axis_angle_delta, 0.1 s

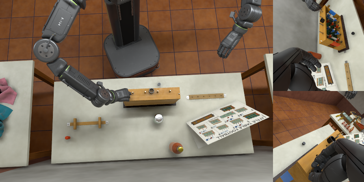R 483 -233 874, -3 4 -100, 10 99 4, 11, tips 13 25 104, 18 46 105, 3 51 105, -11 42 102, -23 44 92. L 502 321 990, 33 9 -94, -26 97 0, 50, tips 13 -8 105, 18 -71 105, 3 -71 105, -11 -71 102, -23 -73 92. Base. Camera 707 -250 1946, -20 8 -98, 40 92 0

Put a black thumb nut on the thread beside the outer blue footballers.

right position: -0.1 -0.1 -0.5; gripper: 0.0; thumb: 0.1 1.1 -0.3; index: -0.1 -0.6 -0.2; middle: 0.1 -0.7 -0.3; ring: 0.0 0.0 0.0; little: 0.0 0.0 0.0
left position: 0.0 0.0 0.0; gripper: 5.1; thumb: 0.0 0.1 0.0; index: 0.0 0.0 0.0; middle: 0.1 0.0 0.0; little: 0.0 0.0 0.0
base: 0.0 0.0 0.0
